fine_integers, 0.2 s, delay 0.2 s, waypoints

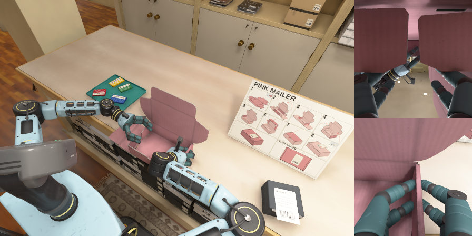R 474 -105 955, 74 -5 -67, 3 -99 11, 2, tips 19 -1 129, 19 17 129, -19 15 128, -19 -5 123. L 437 98 992, 4 -98 -21, 100 4 1, 68, tips 18 43 131, 19 -41 131, -19 -41 131, -19 41 131. Base. Camera 78 -310 1701, 55 36 -75, 56 -83 2
47447,-10536,95464,27886,1047,12370,248,1904,-139,12928,1857,1729,12928,-1857,1496,12816,-1857,-501,12296,43703,9759,99248,13370,13784,-10681,6802,1809,4280,13122,1857,-4142,13070,-1857,-4103,13112,-1857,4102,13118,0,0,0

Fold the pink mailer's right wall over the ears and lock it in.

47484,-11114,93538,28782,426,12723,0,1816,1286,12221,1857,-221,12129,-1807,568,12434,-1857,-902,12547,43801,9553,99104,13394,13793,-10677,6706,1832,4233,13129,1857,-4139,13074,-1857,-4142,13111,-1857,4140,13118,12,57,-1
